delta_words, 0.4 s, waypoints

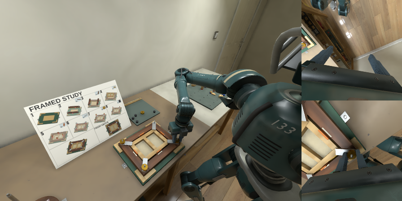R 178 573 468, 0 100 0, 96 0 26, 26. L 134 376 10, 0 100 0, 3 0 -100, 110. Base. Camera 1432, 4 57 82, 100 -6 0

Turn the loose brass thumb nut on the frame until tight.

R right 0 ccw 24 open 15 L right 0 B500500500
